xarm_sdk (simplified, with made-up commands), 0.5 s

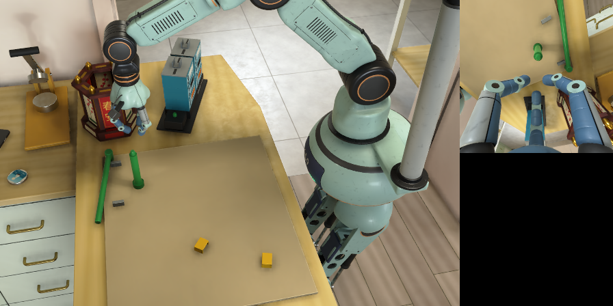R 576 -38 198, -1 0 -100, 57 -82 0, 25, tips 0 -20 147, 18 10 146, -18 11 147. Base. Camera 524 940 1046, -14 -70 -70, -98 19 1
arm.set_servo_cartesian([575.5, -38.4, 198.0, -179.9, 0.6, 34.5])
arm.set_gripper_position(151)
arm.move_thumb(0.0, -20.4, 146.6)
arm.move_index(18.0, 10.0, 146.5)
arm.move_middle(-17.9, 10.6, 146.6)
base.move(0.0, 0.0, 0.0)

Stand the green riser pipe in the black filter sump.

arm.set_servo_cartesian([589.9, -8.1, 174.9, -180.1, 0.3, 40.5])
arm.set_gripper_position(154)
arm.move_thumb(0.0, -20.7, 146.7)
arm.move_index(18.3, 10.1, 146.6)
arm.move_middle(-18.2, 11.0, 146.8)
base.move(0.0, -0.1, 0.0)
